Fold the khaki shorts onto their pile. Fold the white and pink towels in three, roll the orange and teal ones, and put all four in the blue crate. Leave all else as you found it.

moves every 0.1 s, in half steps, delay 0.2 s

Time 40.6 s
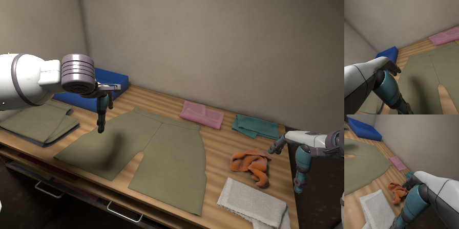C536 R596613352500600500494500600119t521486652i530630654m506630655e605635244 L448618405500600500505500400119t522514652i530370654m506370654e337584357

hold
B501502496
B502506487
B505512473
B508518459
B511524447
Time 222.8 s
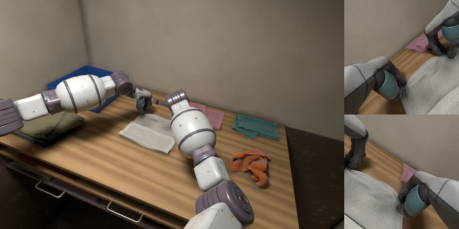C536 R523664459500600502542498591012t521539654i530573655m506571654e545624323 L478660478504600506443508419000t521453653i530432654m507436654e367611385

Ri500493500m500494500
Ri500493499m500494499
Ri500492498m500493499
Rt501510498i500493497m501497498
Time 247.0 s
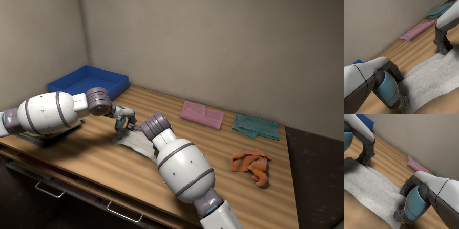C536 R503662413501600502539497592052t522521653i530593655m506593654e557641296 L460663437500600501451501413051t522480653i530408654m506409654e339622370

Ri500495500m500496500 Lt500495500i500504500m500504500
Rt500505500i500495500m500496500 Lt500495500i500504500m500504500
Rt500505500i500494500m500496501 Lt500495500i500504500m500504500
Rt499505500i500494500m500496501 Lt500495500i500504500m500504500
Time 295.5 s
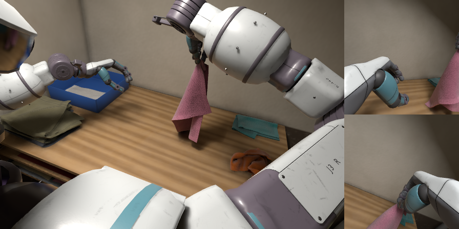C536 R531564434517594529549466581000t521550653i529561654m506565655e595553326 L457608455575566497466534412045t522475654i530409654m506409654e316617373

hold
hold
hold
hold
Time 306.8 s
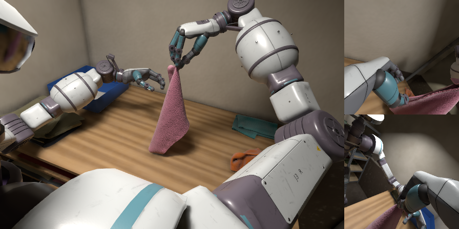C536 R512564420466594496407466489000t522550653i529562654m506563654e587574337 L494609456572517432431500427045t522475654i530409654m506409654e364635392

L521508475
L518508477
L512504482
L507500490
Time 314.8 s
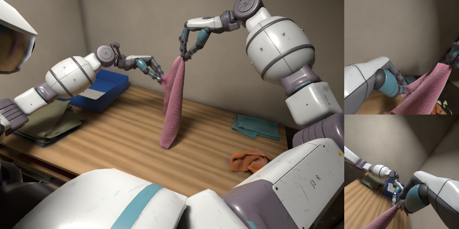C536 R519563442469594515419466548000t522550653i529561654m506563654e593570330 L495601465574548453442511419000t523451654i532434656m505441653e359622398

R510502532498532501500 L479472532516490513500
R510500532501530502500e507482490 L480468531516490513500
R510502532501530502500 L483470532518490514500
R510502532501530502500 L485470530518490514500e490458514
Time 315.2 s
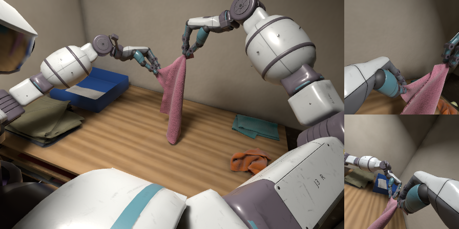C536 R521563449473594520432467566000t522550653i529561654m506563654e594568328 L490596472572559465446517417000t523451654i532434656m505441654e356615401

R509504530501530502500 L486468529516490513500e493460515
R509502530501530502500 L488468528516490513500e495464513
R510504532500530500500 L490472527515490514500
R509504533501530502500 L489466530514490512500
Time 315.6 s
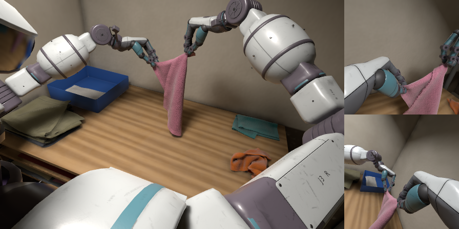C536 R523563456476594525448466578000t521550653i529561654m506564654e595564327 L487590479568570478450522416000t523450654i532433656m505441654e355607404

R509504533501530502500 L491468529514490512500
R510508532501530502500 L492470527515490514500
R510504532501532502500 L494466526515490514500
R510508532501532502500 L495466528515490514500
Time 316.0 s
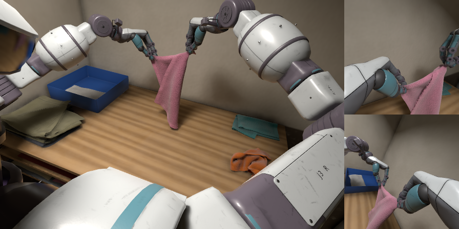C536 R525564462479593529464465587000t521550653i529561654m506564654e594562328 L485585485563577488454525415000t523450654i532433656m505441654e355600407

R509508533501530502500 L498470526515490514500
R511508534501530502500e487486516 L501470526514490512500
R511506534501532502500 L504472527512490514500
R511506534500532500500 L504470527512490514500
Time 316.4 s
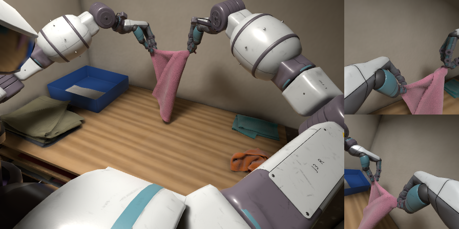C536 R528566470484593534487464593000t521550653i529561654m506564654e592560331 L484577491555584502457530415000t523450654i532433656m505441654e358594410

R511512534500530500500 L506470525512490514500
R511510536502530499500 L507472527512490514500
R513508535502532499500 L510470527512490514500
R511508534502530499500 L508474526512490514500
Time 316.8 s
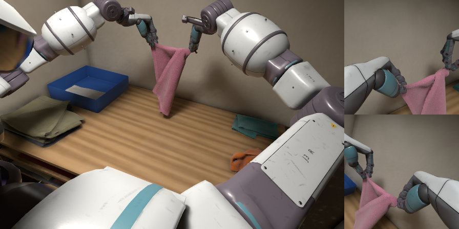C536 R530567478490593537508464593000t521550653i529561654m506565655e589558336 L485571497546588512460533414000t523450654i532433656m505441654e363588412

R510510532502528499500 L507474524511492512500
R510510527502524499500e477492526 L506478523510492510500
R509508523502522499500 L507480520507494510500
R508506519500518497500 L506484515506494508500
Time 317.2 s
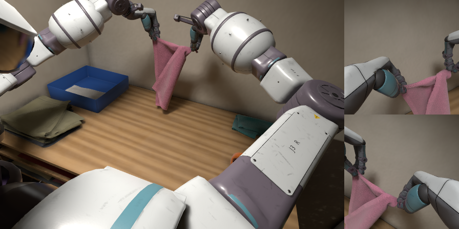C536 R532569485497592539527463589000t521550653i529561654m506565655e583558342 L487566503537590522462536415000t523450654i532433656m505441654e369582415

R509506513499514498500 L504486512505496507500
R509504509499510498500 L499492508503496505500
R506504505m501487493 L497494507
R506504501500504497500 L497496502
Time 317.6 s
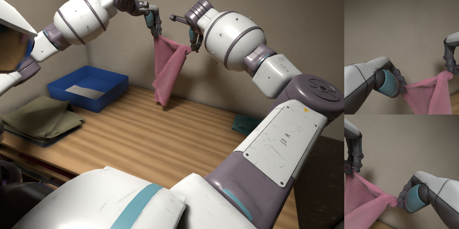C536 R533569489501592539536463586000t521550653i529561654m506565655e579557346 L488564506531591526463537415000t523450654i532433656m505441654e373578417

hold
hold
hold
hold
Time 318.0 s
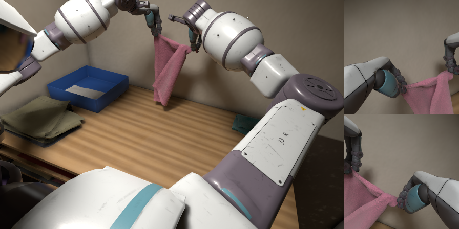C536 R533570489502592540538462585000t521550653i529561654m507565655e578557347 L488563507531591527464537415000t523450654i532433656m505441654e374577417

hold
hold
hold
hold
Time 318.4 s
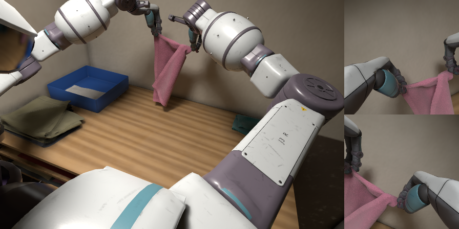C536 R533570489502592540538462585000t521550653i529561654m507565655e578557347 L488563507530591527464537415000t523450654i532433656m505441654e374577417

hold
hold
hold
hold
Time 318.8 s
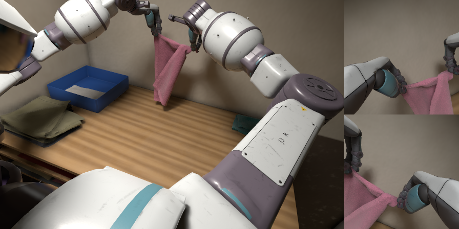C536 R533570489502592540538462585000t521550653i529561654m507565655e578557347 L488563507531591527464537415000t523450654i532433656m505441654e374577417

hold
hold
hold
hold
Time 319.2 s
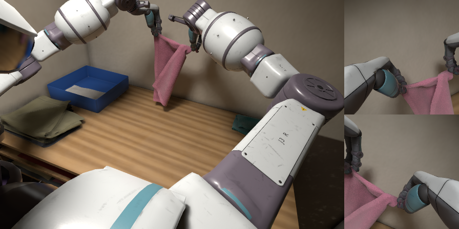C536 R533570489502592540538462585000t521550653i529561654m507565655e578557347 L488563507530591527464537415000t523450654i532433656m505441654e374577417

hold
R506504498498500501500
R503506498501500504500 L497498500
R499510496503498508500 L498496494
R495516493503496510500 L500494490498500501500
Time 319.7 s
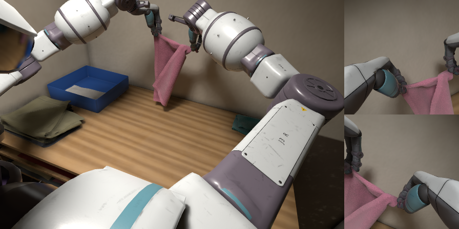C536 R533570489501592540538463585000t521550653i529561654m507565655e578557347 L488563507531591527464537415000t523450654i532433656m505441654e374577417

R491522491503494515500 L501492487497500502500
R487526489505492521500 L503490483496500501500e498486501
R485530489506492525500 L503490480496500501500
R484530487504492527500 L502490479497500502500
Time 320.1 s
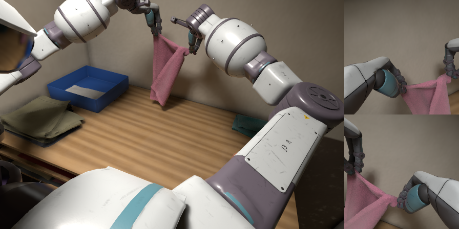C536 R530573488491590542538464585000t521550653i529561654m507565655e581561345 L488562505530592526463536414000t523450654i532433656m505441654e374577417

R484530487502490528500e518536477 L499490478
R486528488504490529500e518536477 L498490480498500504500
R485528486504492529500e517540476 L498488480
R482528486502492530500e514542478 L499488478498500504500
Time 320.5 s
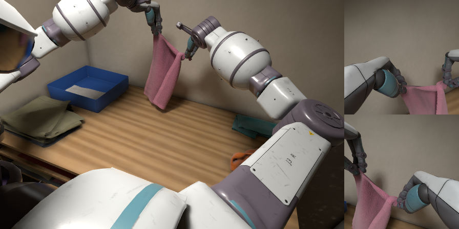C536 R526579486472585544539469587000t521550653i529561654m507565655e585569341 L488560500529593524463534413000t523450654i532433656m505441654e373575417

R485526486502492530500e512542479 L498490480
R484528487504492529500e511544480 L499492481498500504500
R482528488504494529500e508544480 L499494481
R480524489504494529500e506542481 L498492480498498504500
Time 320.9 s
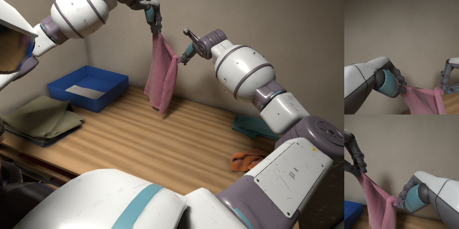C536 R522584483452576543540476588000t521550653i529561654m507565655e588577336 L488558496526594523463532413000t523450654i532433656m505441654e373573417

R480524489504494529500e503542483 L494494482
R477528489504494529500e501546484 L496494481498498504500
R475524493505496531500e498546487 L497496482498498504500
R474526494505496531500 L497494482498496504500
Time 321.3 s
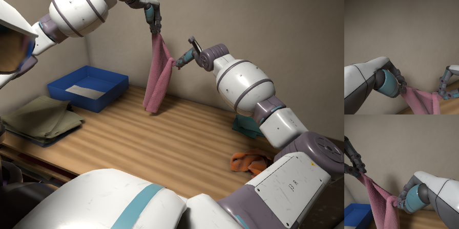C536 R517589480435564542540482590000t521550653i529561654m507565655e589586332 L487557492524594522463530412000t523450654i532433656m505441654e372572417

R474524494505496528500 L497498485495496503500
R475522493503496525500 L498496484495498503500
R478518493502498520500 L498498487498498504500
R482514496503498518500 L497498490500498503500
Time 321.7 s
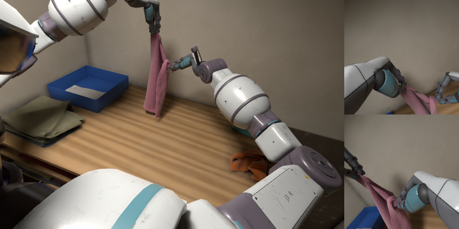C536 R511593479422547542541488590000t521550653i529561654m507565655e588596330 L487556488521595521464527411000t523450654i532433656m505441654e372571417

R487508499502498513500 L498500494498498501500
R493506500
L500498500
hold
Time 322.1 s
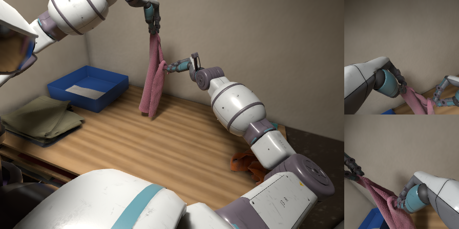C536 R508595478417538541541491591000t521550653i529561654m507565655e587602329 L486556486519596520465526410000t523450654i532433656m505441654e372570417

hold
hold
hold
L500500500
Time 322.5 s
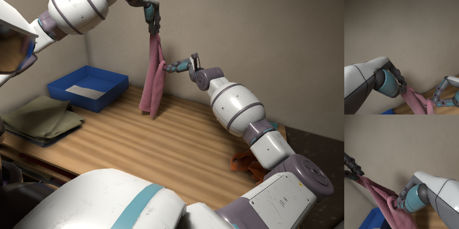C536 R507595478417538541541491591000t521550653i529561654m507565655e586602329 L486556486519596520465526410000t523450654i532433656m505441654e373570417

hold
hold
hold
hold
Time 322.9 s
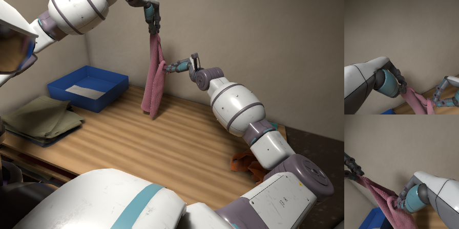C536 R507595478417538541541491591000t521550653i529561654m507565655e586602329 L486556486519596520465526410000t523450654i532433656m505441654e373570417

hold
hold
Rt504533485i500481491m500489494
Rt502517492i500497497m499500497
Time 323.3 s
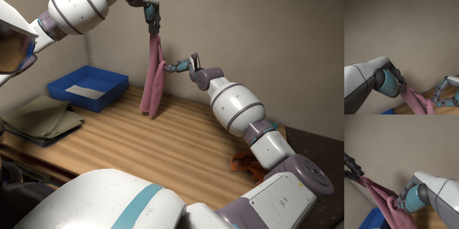C536 R507595478417538541541491591000t521550653i529561654m507565655e586602329 L486556486519596520465526410000t523450654i532433656m505441654e373570417

Rt501491499i501516501m499517500
Rt500476501i501525502m500524501
Rt500472502i501523501m501520500
Rt500480501i501518500m501514500
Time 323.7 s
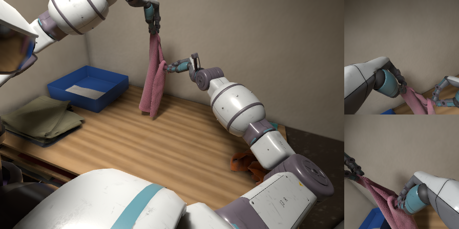C536 R507595478417538541541491591000t521551652i529565654m505569654e586602329 L486556486519596520465526410000t523450654i532433656m505441654e373570417

Rt500493499i500508499m500505499
Rm500502500
hold
hold
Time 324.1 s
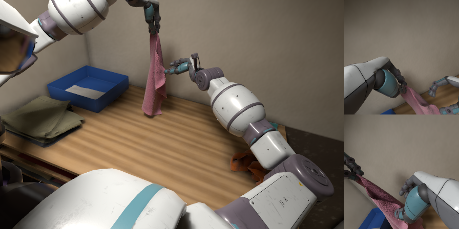C536 R507595478417538541541491591045t521525653i530590655m506591654e586602329 L486556486519596520465526410000t523450654i532433656m505441654e373570417

hold
hold
R500498500
hold
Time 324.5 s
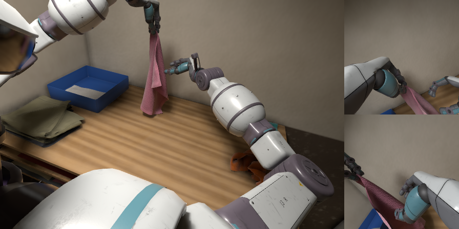C536 R507595478417538541541491591045t521525653i530591654m506591654e586602329 L486556486519596520465526410000t523450654i532433656m505441654e373570417

R502498499
hold
R503500498
hold
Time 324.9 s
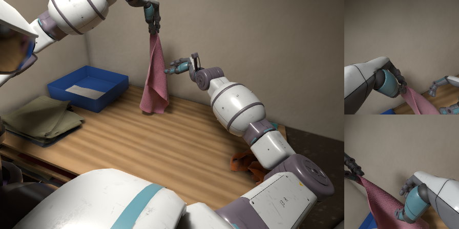C536 R508595478417538541541491591045t521525653i530591654m506591654e587602329 L486556486519596520465526410000t523450654i532433656m505441654e373570417

R503500498
R507500495
R513502494500500503500
R522504489
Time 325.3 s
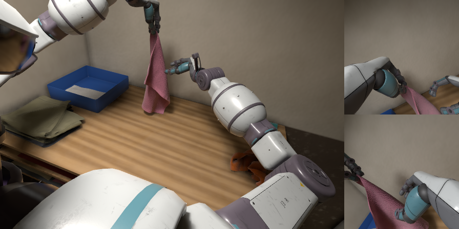C536 R508595478417538541541491591045t521525653i530591654m506591654e587602328 L486556486519596520465526410000t523450654i532433656m505441654e373570417

R532508482500500503500
R543508477500500503500e523492467
R549512473498500504500e527490462
R557512470496500505500e529492458
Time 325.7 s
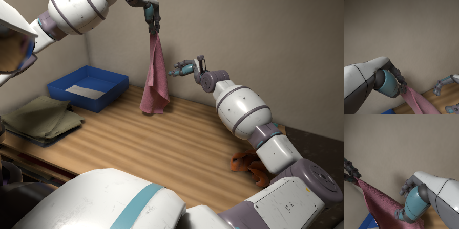C536 R513596475416537541541492591045t521525653i530591654m506591654e589602325 L486556486520596520465526410000t523450654i532433656m505441654e373570417

R563518465496500505500e527500452
R569516463497500507500e526502447
R573514461497500507500
R578520457497498507500
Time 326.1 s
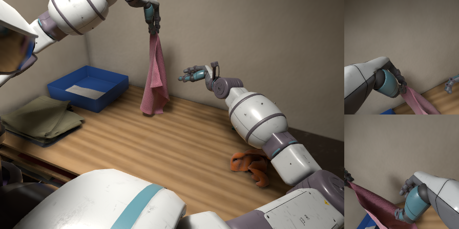C536 R526599468415535540541496591045t521525653i530591654m506591654e595601316 L486556486520596520465526410000t523450654i532433656m505441654e373570417

R574518460497498507500
R557514470
R533508481
R514504492498500501500
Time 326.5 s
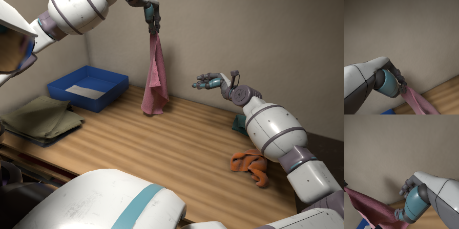C536 R541602460413531539541499591045t521525653i530591654m506591654e599603304 L487556486520596520465526410000t523450654i532433656m505441654e372570417

hold
hold
hold
hold
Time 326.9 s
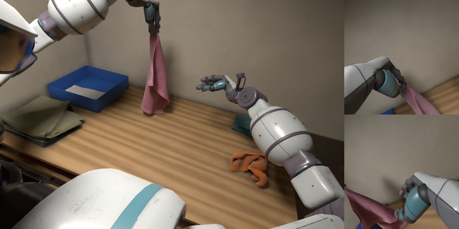C536 R544603459413531539541500591045t521525653i530591654m506591654e600605301 L486556486520596520465526410000t523450654i532433656m505441654e373570417

hold
hold
hold
hold
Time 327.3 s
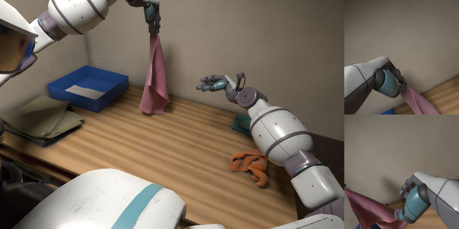C536 R544603458413531539541500591045t521525653i530591654m506591654e600605301 L486556486519596520465526410000t523450654i532433656m505441654e373570417

hold
hold
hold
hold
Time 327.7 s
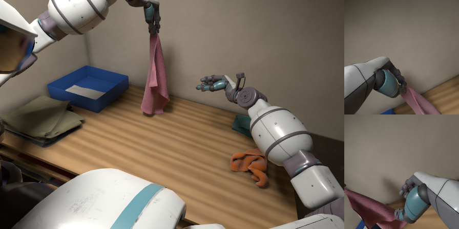C536 R544603459413531539541500591045t521525653i530591654m506591654e600605301 L486556486519596520465526410000t523450654i532433656m505441654e373570417

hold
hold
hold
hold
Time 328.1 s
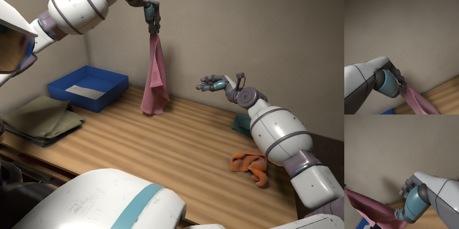C536 R544603459413531539541500591045t521525653i530591654m506591654e600605301 L486556486519596520465526410000t523450654i532433656m505441654e373570417

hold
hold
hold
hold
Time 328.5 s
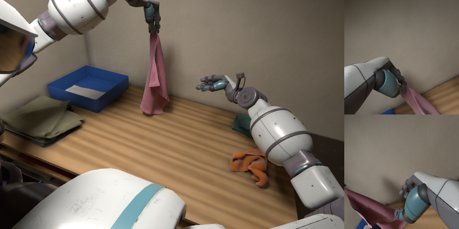C536 R544603459413531539541500591045t521525653i530591654m506591654e600605301 L486556486519596520465526410000t523450654i532433656m505441654e373570417

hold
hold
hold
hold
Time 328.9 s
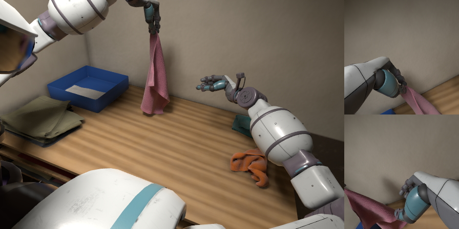C536 R544603459413531539541500591045t521525653i530591654m506591654e600605301 L486556486519596520465526410000t523450654i532433656m505441654e373570417

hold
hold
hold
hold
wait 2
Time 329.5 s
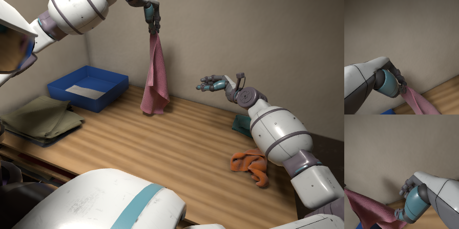C536 R544603459413531539541500591045t521525653i530591654m506591654e600605301 L486556486519596520465526410000t523450654i532433656m505441654e373570417

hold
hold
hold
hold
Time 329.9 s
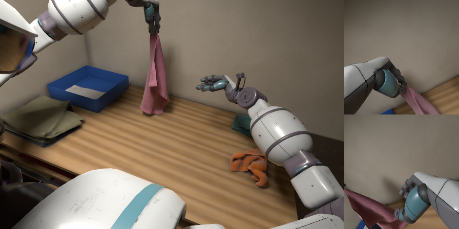C536 R544603459413531539541500591045t521525653i530591654m506591654e600605301 L486556486519596520465526410000t523450654i532433656m505441654e373570417

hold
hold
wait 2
R490500500
R477498499
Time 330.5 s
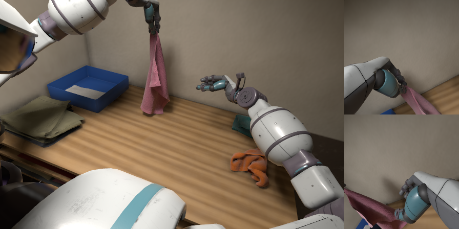C536 R544603459413531539541500591045t521525653i530591654m506591654e600605301 L486556486519596520465526410000t523450654i532433656m505441654e373570417

R457496498498502501500e506480505
R439494497497502502500
R425494494496502501500
R418496495496502501500
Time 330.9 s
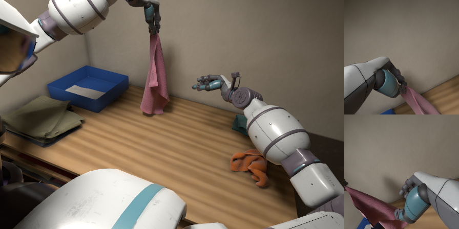C536 R538602458413531539542501591045t521525653i530591654m506591654e601603302 L487556486519596520465526410000t523450654i532433656m505441654e373570417

R419496496497502502500
R424498500497502502500
R435498505
R443498509498502501500
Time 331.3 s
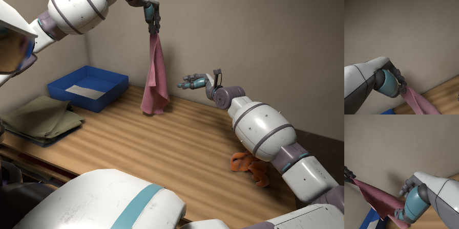C536 R521602457414531540543504590045t521525653i530591654m506591654e600601305 L486556486519596520465526410000t523450654i532433656m505441654e373570417

R451502510e481516528
R456500514e481512528
R462502515
R462504515
